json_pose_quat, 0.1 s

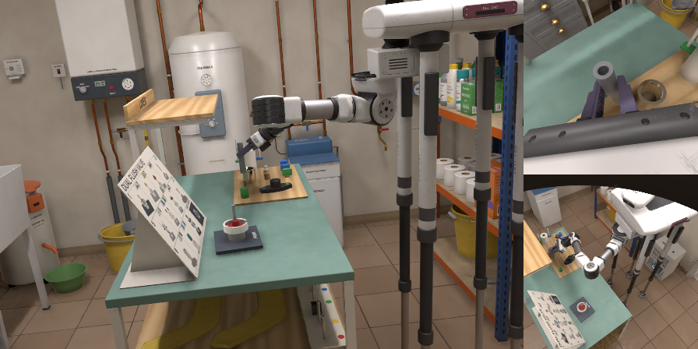R 697 -242 144, 78 -24 -58, -30 -96 1, 21. Base. Camera 483 1548 572, 8 -96 -28, -99 -5 -10
{"arm": {"position": [0.697, -0.242, 0.144], "rotation": [0.072, 0.878, -0.131, 0.455], "gripper": 0.021}, "base": [0.000, 0.000, 0.000]}

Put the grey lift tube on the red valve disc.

{"arm": {"position": [0.699, -0.200, 0.166], "rotation": [0.048, 0.884, -0.086, 0.458], "gripper": 0.016}}
